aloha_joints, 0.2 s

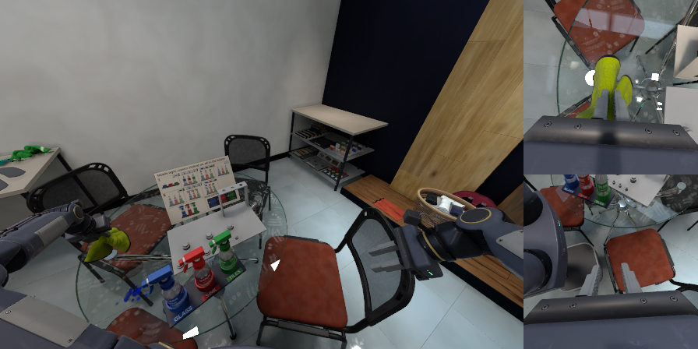R joints 18 -4 -3 109 17 74 -105, 349 -256 306, 13 57 -81, 98 -21 1, 35. L joints 80 35 41 72 -37 43 1, 408 699 155, 35 23 -91, 61 -79 3, 9. Torso joints 479. Base. Camera 59 13 760, 81 11 -57, 13 -99 0
[1.389, 0.607, 0.710, 1.263, -0.648, 0.752, 0.026, 0.08, 0.311, -0.071, -0.057, 1.902, 0.300, 1.295, -1.830, 0.32, 0.479, 0.000, 0.000, 0.000]

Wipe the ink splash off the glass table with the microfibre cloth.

[1.542, 0.512, 0.787, 1.414, -0.544, 0.788, -0.119, 0.04, 0.311, -0.072, -0.057, 1.903, 0.301, 1.294, -1.831, 0.32, 0.479, 0.000, 0.000, 0.000]
